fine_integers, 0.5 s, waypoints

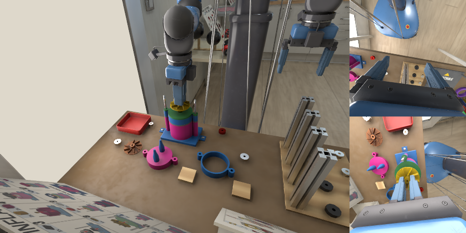R 368 -164 155, 0 -5 -100, -100 0 0, 15. L 212 171 215, 0 0 -100, 0 100 0, 94. Base. Camera 830 22 462, -73 -33 -60, -36 93 -8
36817,-16382,15513,21929,-22005,609,1505,21240,17098,21519,1,-31415,-5,9400,0,0,0

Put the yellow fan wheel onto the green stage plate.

36859,-16460,14360,22072,-22189,284,1217,21249,17108,21514,0,-31414,-2,9400,11,13,1
